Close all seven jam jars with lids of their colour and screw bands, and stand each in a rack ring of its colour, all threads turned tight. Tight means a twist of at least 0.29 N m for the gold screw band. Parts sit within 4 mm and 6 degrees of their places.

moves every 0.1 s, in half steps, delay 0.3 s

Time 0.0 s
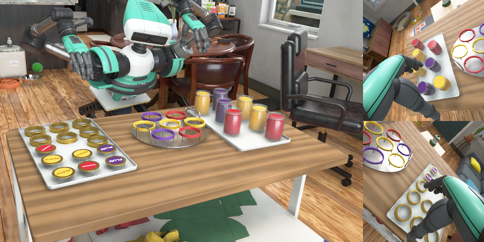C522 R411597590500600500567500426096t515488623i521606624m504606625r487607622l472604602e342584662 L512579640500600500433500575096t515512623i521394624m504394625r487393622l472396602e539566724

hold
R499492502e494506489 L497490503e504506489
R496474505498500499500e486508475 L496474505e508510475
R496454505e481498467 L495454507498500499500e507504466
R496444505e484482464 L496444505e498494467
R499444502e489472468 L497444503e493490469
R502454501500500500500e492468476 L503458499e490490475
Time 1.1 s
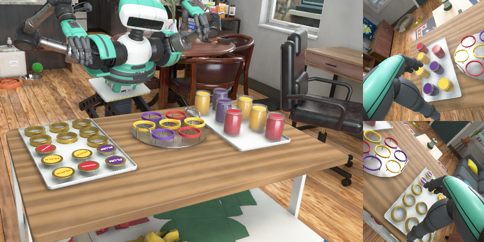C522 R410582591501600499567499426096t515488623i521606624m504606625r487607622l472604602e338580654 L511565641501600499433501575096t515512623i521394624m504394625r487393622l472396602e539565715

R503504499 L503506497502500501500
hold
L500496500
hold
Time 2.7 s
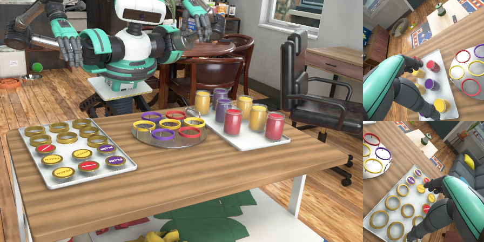C522 R407580570500600500563500422096t515488623i521606624m504606625r487607622l472604602e336575637 L510563615500600501438499578096t515512623i521394624m504394625r487393622l472396602e540563689

hold
hold
hold
hold
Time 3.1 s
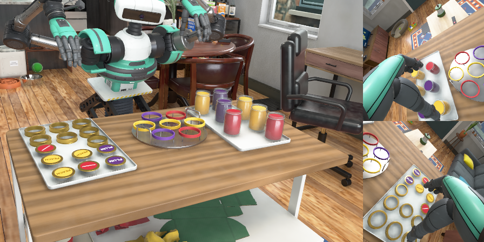C522 R406579570500600499563499422096t515488623i521606624m504606625r487607622l472604602e336574635 L510562614500600500438500578096t515512623i521394624m504394625r487393622l472396602e540563686

hold
L499498502
hold
hold
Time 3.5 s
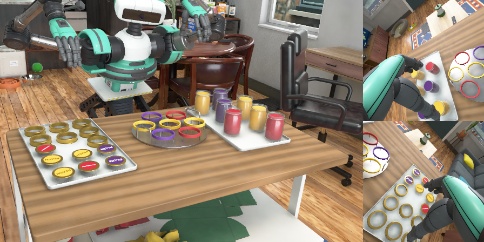C522 R407580569500600500563500422096t515488623i521606624m504606625r487607622l472604602e336575635 L510562614500600501438500578096t515512623i521394624m504394625r487393622l472396602e540563686

E506507
E526527
E551552
E566567
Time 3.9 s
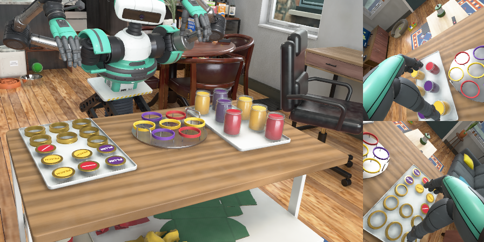C522 R406580569500600500563499422096t515488623i521606624m504606625r487607622l472604602e336574635 L510562614500600501438500578096t515512623i521394624m504394625r487393622l472396602e540563686

E558560
hold
hold
hold
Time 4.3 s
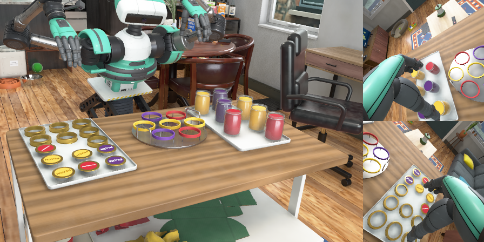C522 R406580569500600500563499422096t515488623i521606624m504606625r487607622l472604602e336574635 L510562614500600500438500578096t515512623i521394624m504394625r487393622l472396602e540563686

hold
hold
hold
hold
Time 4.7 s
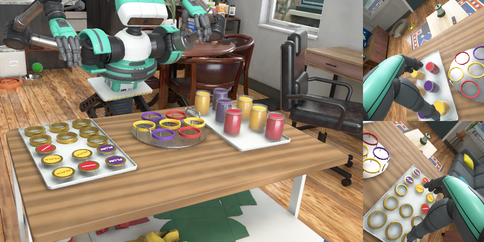C522 R406580569500600500563499422096t515488623i521606624m504606625r487607622l472604602e336574635 L510562614500600500438500578096t515512623i521394624m504394625r487393622l472396602e540563686

L505504508500504504500t500495501i500505501m500506500r500506500l500504502
L511508516497512512500t500490501i500510501m500510500r500511500l500507504e528510527
L521518527495522523500t500488503i500507502m500505500r500506500l500504502e549520553
L530526538494530532500t500498500i500501500r500501500l500498499e564536574
L536534547491536540500t500498500i500501500m500501500r500502500l501500500e568564579
L539538551491540544500t500484501i500509501m500506500l500502501e561582575
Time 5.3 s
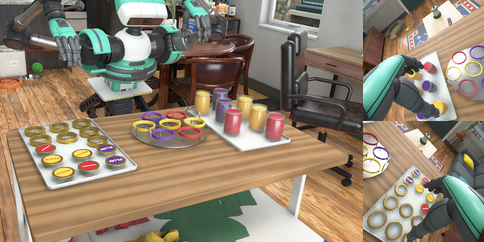C522 R406580569500600500563499422096t515488623i521606624m504606625r487607622l472604602e336574635 L511564615495600500442497582088t515505624i521402626m504401625r488401622l472400605e542564688

L539540551493542545500t500501499i500500499m500502500r500502500l500502501
L539542551493542545500t500496500i500501500m500502500r500501500l500502501
L537540550492542547500t500508499i500497499
L537542550492542547500t500504499
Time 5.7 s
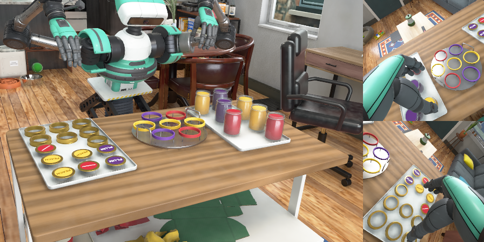C522 R407580569500600500563499422096t515488623i521606624m504606625r487607622l472604602e336574635 L516571625468595499467489594074t515495626i521407626m504404625r488403622l472402606e555575703

L537542550491544544500
L535544549491542544500
L533540545492540542500
L529538540494536539500
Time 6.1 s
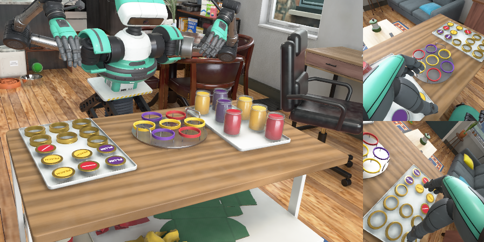C522 R406580569500600500563499422096t515488623i521606624m504606625r487607622l472604602e336574635 L523578635441580508499489599081t515501625i521405626m504405625r488404622l472403606e561593715

L521528530496528528500
L513518520498518518500
L505508510
hold
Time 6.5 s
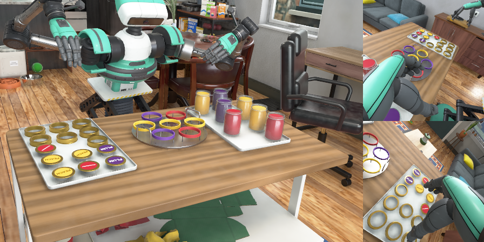C522 R407580569500600500563499422096t515488623i521606624m504606625r487607622l472604602e336574635 L528585645425562522527499596082t515502624i521404625m504405625r488404622l472403606e561606722

L500500500500500500500
hold
hold
L506502506500494500500
L511504512501484503500e504500543
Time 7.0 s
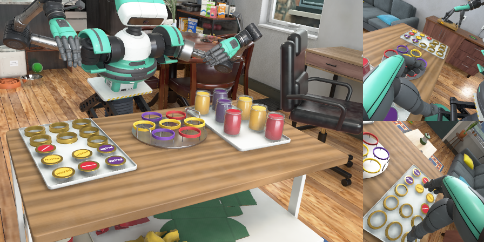C522 R406580569500600499563499422096t515488623i521606624m504606625r487607622l472604602e336574635 L529587647423558526532501595082t515502624i521404625m504405625r488404622l472403606e560609723

L525510523500468504500
L537516531498454506500
L546518539497444508500
L546520543498442511500
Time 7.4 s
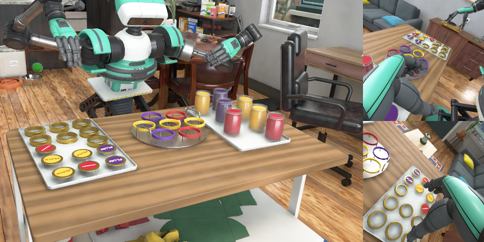C522 R406580569500600500563500422096t515488623i521606624m504606625r487607622l472604602e336574635 L531587648420557520525501597082t515502624i521404625m504405625r488404622l472403606e560610726

L539516539497448508500e460430645
L528512530500460504500e455392623
L522510521500466504500e447360599
L525514523500462504500e432354580
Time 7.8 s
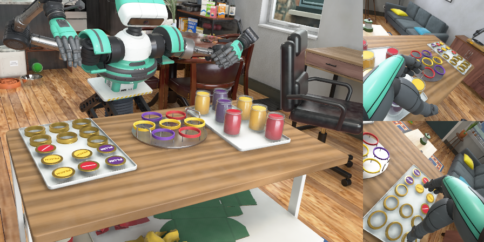C522 R407580570500600500563499422096t515488623i521606624m504606625r487607622l472604602e336575635 L539591654415552488488503599082t515502624i521404625m504405625r488404622l472403606e557607752

L536518533498450506500e418390576
L544518540498440506500e415442574
L542516541497442508500e420474566
L532518535499452509500e437488547
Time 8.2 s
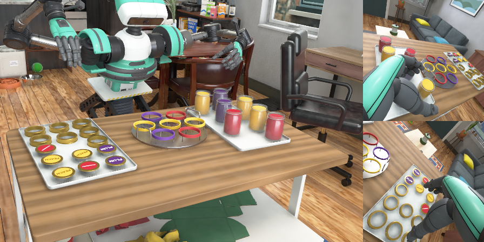C522 R406580569500600500563500422096t515488623i521606624m504606625r487607622l472604602e336574635 L544594658420549465462502592082t515502624i521404625m504405625r488404622l472403606e546582774

L523516524500466507500e457494530
L512506510501480503500e475496517
L504502505
L502502501
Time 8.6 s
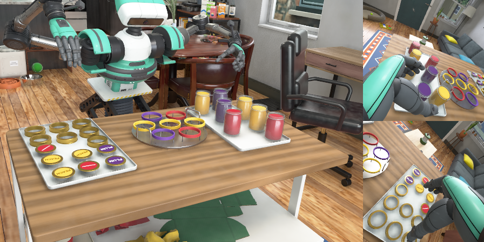C522 R406580570500600500563499422096t515488623i521606624m504606625r487607622l472604602e336575635 L553598664436544437430500571082t515502624i521404625m504405625r488404622l472403606e531574786

L500500500500500500500
hold
hold
hold
Rr500499500
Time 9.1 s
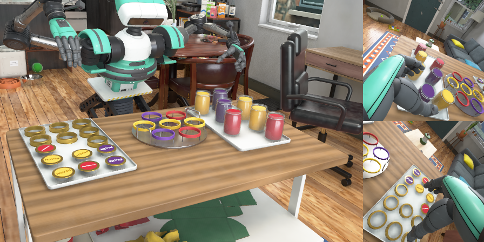C522 R407580569500600500563499422096t515488623i521606624m504606625r487607622l472604602e336575635 L554598665439544433426500567082t515502624i521404625m504405625r488404622l472403606e528573788

Ri501500500m501500500r500482501l500495503
Ri502500500r501452490l503467506
Ri502500500m502500500r502438461l507440489
Rr502456449l507442460
Rr501482461l502470454
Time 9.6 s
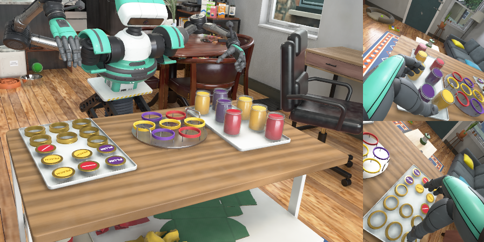C522 R407580569500600500563499422096t515488623i522605624m504606625r488595623l472601604e336575635 L554598665440544433426500567082t515502624i521404625m504405625r488404622l472403606e527573789

Rr501498480
Rl501502489
R500500500r500500495l501500496
R506508494500498500500r500500498l501500498
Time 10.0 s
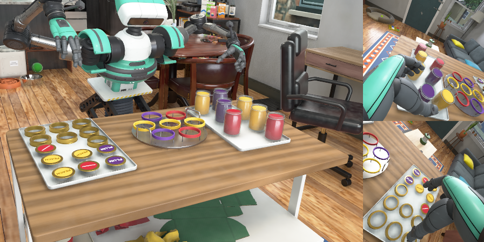C522 R406580569500600499563499422096t515488623i523606624m506606625r489540572l478538566e336575635 L554598665439544433426500567082t515502624i521404625m504405625r488404622l472403606e527573789

R515520488500496500500
R528540475500490500500
R539556465498486499500
R545566460498484499500
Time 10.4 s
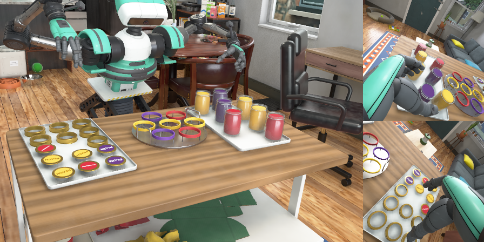C522 R407581569500600499563499423096t515488623i523606624m506606625r490540566l479539560e336575635 L554598665439544433426500567082t515502624i521404625m504405625r488404622l472403606e528573789

R545564460498486499500
R537552469498488499500
R526534478498492499500
R511516490
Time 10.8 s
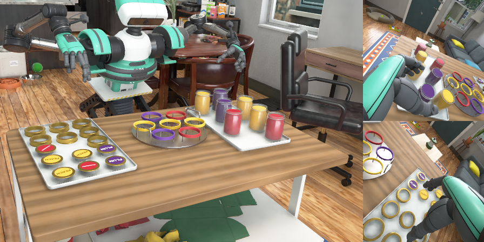C522 R415592562501600499570499429096t515488623i523606624m506606625r490540566l479539560e338577629 L554598665439544433426500567082t515502624i521404625m504405625r488404622l472403606e528573789

R504504498
hold
hold
hold
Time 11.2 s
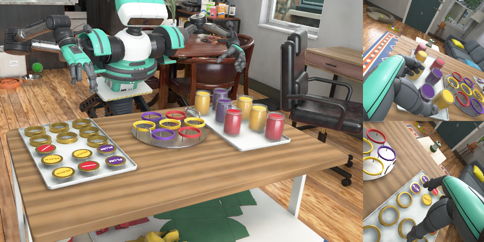C522 R419598558501600499573498432096t515488623i523606624m506606625r490540566l479539560e340579624 L554598665439544433426500567082t515502624i521404625m504405625r488404622l472403606e527573789

R505506492500506500500
R515514481500516500500
R530528464500532500500
R541538450500544500500
R550548440500554500500
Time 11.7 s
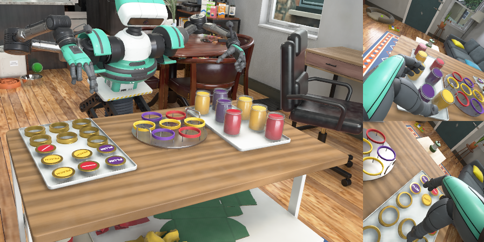C522 R420598557501600499573498431096t515488623i523606624m506606625r490540566l479539560e340579624 L554598665439544433426500567082t515502624i521404625m504405625r488404622l472403606e528573789

R555552433500562500500
R557556429500564500500
R557554429499564502500
R555550436497560501500
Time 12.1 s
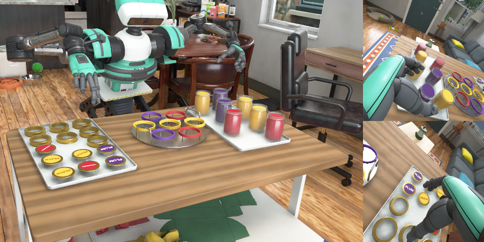C522 R427605548501600499551499414096t515488623i523606624m506606625r490540566l479539560e347586613 L554598665440544433426500567082t515502624i521404625m504405625r488404622l472403606e527573789

R550544444497554501500
R536532459497540501500
R524522473499526502500
R511510486499514502500
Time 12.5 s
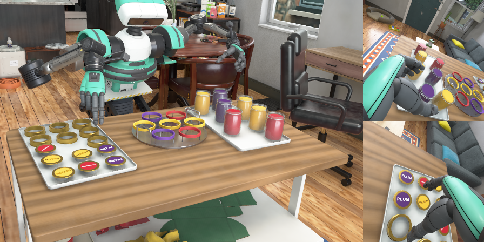C522 R438616534501600500510500400096t515488623i523606624m506606625r490540566l479539560e368605597 L554598664440544433426500567082t515502624i521404625m504405625r488404622l472403606e527573788

hold
hold
hold
Le502508501
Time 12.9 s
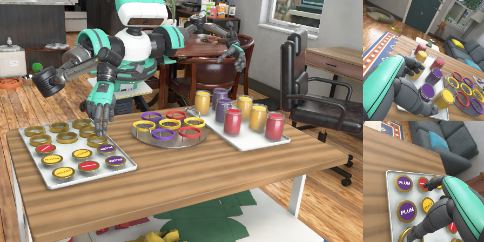C522 R444621528501600499489499401096t515488623i523606624m506606625r490540566l479539560e379609592 L554598665440544433426500567082t515502624i521404625m504405625r488404622l472403606e527573789

Le505524503
Le508538505
Le508542505
Le508540503
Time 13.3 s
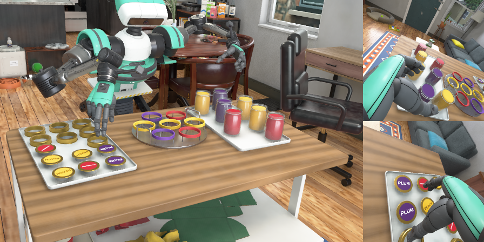C522 R443621527500600499488499401096t515488623i523606624m506606625r490540566l479539560e379609592 L554598665439544433426500567082t515502624i521404625m504405625r488404622l472403606e528574789

Le509542501
L500500500e507542500
Re496494500 Le507542500
Le507540497
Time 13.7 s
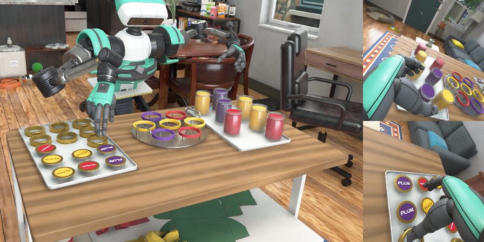C522 R443621527500600499488499401096t515488623i523606624m506606625r490540566l479539560e379609592 L554598665439543433426500567082t515502624i521404625m504405625r488404622l472403606e529582790

L500498500e507540497
L500500500502500501500e508540495
Le509542494
Re500496500 Le507542493
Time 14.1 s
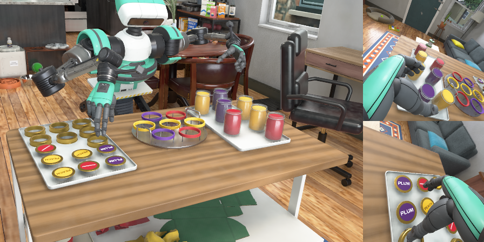C522 R443621527500600499489499401096t515488623i523606624m506606625r490540566l479539560e379608592 L554598665439543433426500567082t515502624i521404625m504405625r488404622l472403606e530590790

Re499498502 Le504540493
L501502503e504540490
Le503540492
Le504546486
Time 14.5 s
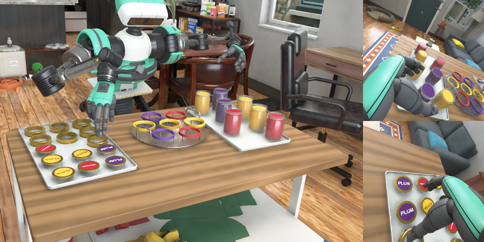C522 R443621527500600499489499401096t515488623i523606624m506606625r490540566l479539560e379608592 L554598664439544434426499567082t515502624i521404625m504405625r488404622l472403606e532598788

Le505546484
Le505546482
Le505546482
Le504548479
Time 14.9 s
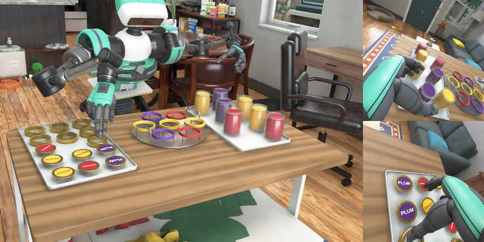C522 R443621527500600499489499401096t515488623i523606624m506606625r490540566l479539560e379608592 L554598665439544434426499567082t515502624i521404625m504405625r488404622l472403606e533607786

L500502500
hold
hold
hold
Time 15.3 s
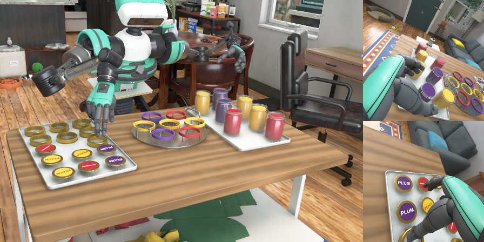C522 R443622527500600499489499401096t515488623i523606624m506606625r490540566l479539560e379608592 L554598665439544434426500568082t515502624i521404625m504405625r488404622l472403606e534616783

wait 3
L502500501
L504500505503498499500
L507502507506498499500
L509502508507498497500e500482507
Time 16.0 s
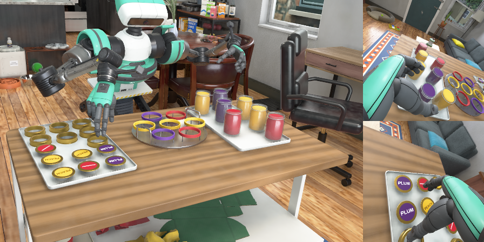C522 R443621527500600499488499401096t515488623i523606624m506606625r490540566l479539560e379608592 L554598665439544434426500568082t515502624i521404625m504405625r488404622l472403606e534617782

L510504506506500494500e501474510
L512504508506500494500e501470510
L512504508509500494500e504468509
L512502508510500495500e505464508
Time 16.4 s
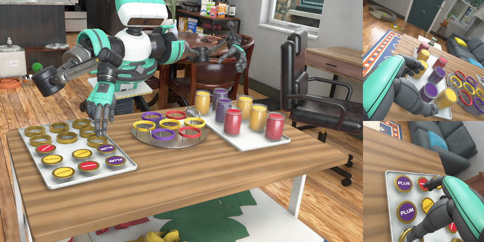C522 R443621527500600499489499401096t515488623i523606624m506606625r490540566l479539560e379608592 L556599666440546434426499567082t515502624i521404625m504405625r488404622l472403606e534616782

L511502505512502493500e507460507
L510500504510502492500e507458504
L507504500512504493500e511462498
L506498494510506492500e514458497
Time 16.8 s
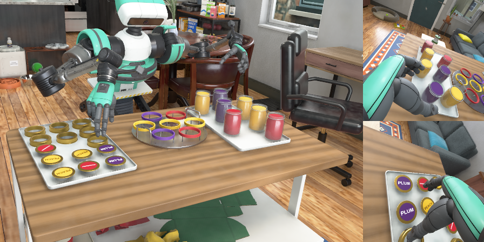C522 R443622527500600499488499401096t515488623i523606624m506606625r490540566l479539560e379608592 L558600667442552437425498567082t515502624i521404625m504405625r488404622l472403606e534610784

L504500490510508492500e519454493
Re501506498 L500504486510510495500e519458488
L497498479509512494500e519460481
L492502476508514495500e522464476
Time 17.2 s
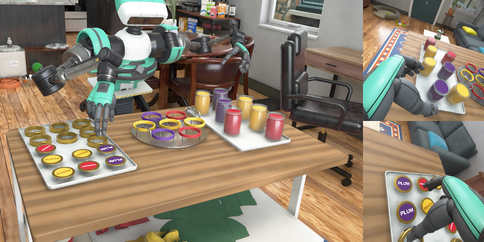C522 R443621527500600499488499401096t515488623i523606624m506606625r490540566l479539560e379607593 L560600667444560443427497568082t515502624i521404625m504405625r488404622l472403606e536601785

L487502473507516497500e526474474
L484504469506516499500e527480469
Re497496501 L482502465502518501500e527482469
L480506464501518503500e526490467
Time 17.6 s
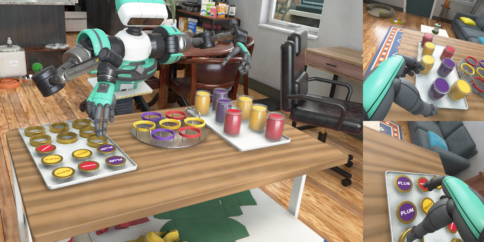C522 R443621527500600499488499401096t515488623i523606624m506606625r490540566l479539560e379608592 L559601664442566452433495574082t515502624i521404625m504405625r488404622l472403606e541593781

L479508463498518506500e527500465
L479504463496516507500
L479508465495514508500
L480508468492514512500e519516470
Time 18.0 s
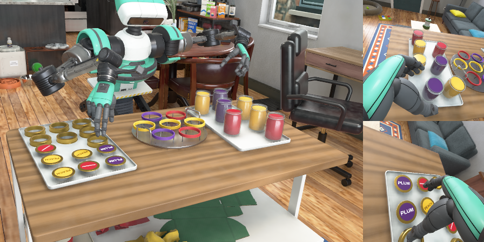C522 R443622527500600499489499401096t515488623i523606624m506606625r490540566l479539560e379608592 L556603658436566461443493582082t515502624i521404625m504405625r488404622l472403606e546590775

L483508470491512513500e516516475
L487510475490510515500e511516479
Re502500501 L491506480489508514500e511540479
L497508486488506516500e507552481
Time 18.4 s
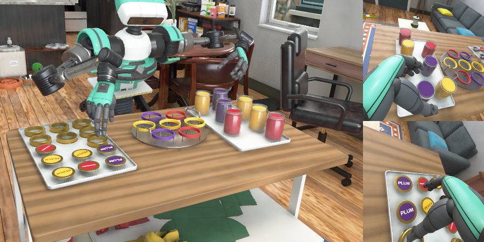C522 R443621527500600499488499401096t515488623i523606624m506606625r490540566l479539560e379607592 L551603651428561466452493588082t515502624i521404625m504405625r488404622l472403606e551591768

L503512488486504517500e505562482
L513520491485502524500e500566488
L519518496485500524500e495558497
L518514502488498519500e493544500
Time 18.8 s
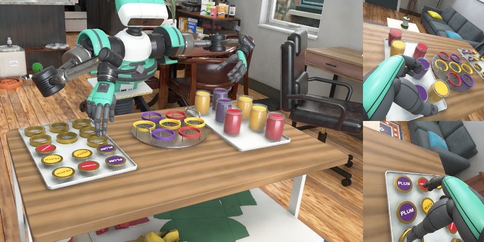C522 R443621527501600499489499401096t515488623i523606624m506606625r490540566l479539560e379608592 L548604647422553468459494591082t515502624i521404625m504405625r488404622l472403606e553595764

L514508504490496512500e492534502
L516512508491496513500e491532504
L519512507491496513500e490528505
L521512508492494512500e490526505
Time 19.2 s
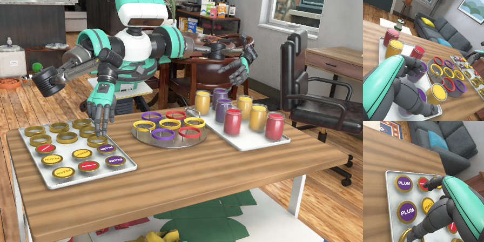C522 R444621527500600499489499401096t515488623i523606624m506606625r490540566l479539560e379608592 L551606645415539464460497592082t515502624i521404625m504405625r488404622l472403606e553606763

L518510509495494508500e488522507
L514510511496496507500
L512506510497496505500
L510506506497496505500
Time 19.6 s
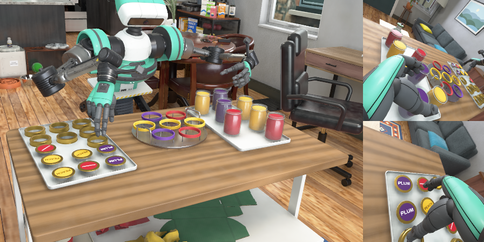C522 R443621527500600499489499401096t515488623i523606624m506606625r490540566l479539560e379608592 L555608647414529459457499590082t515502624i521404625m504405625r488404622l472403606e551612764

L507504504
hold
hold
hold
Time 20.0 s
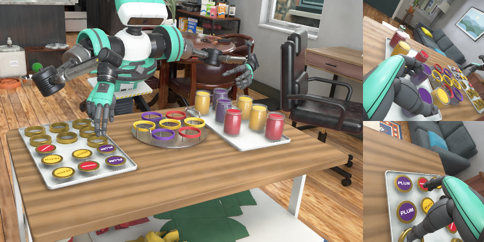C522 R443621527500600499488499401096t515488623i523606624m506606625r490540566l479539560e379608592 L558609648414524455454499589082t515502624i521404625m504405625r488404622l472403606e549614765

hold
R500508500t500502500i500495501m500498500 L500512500
R498520499t500507501i500490501m500493500 L500528500
R498534499t500512501i501486501m500488500 L500550500
R498540499499502502500t500513501i501495500m500488500 L500562500498500499500
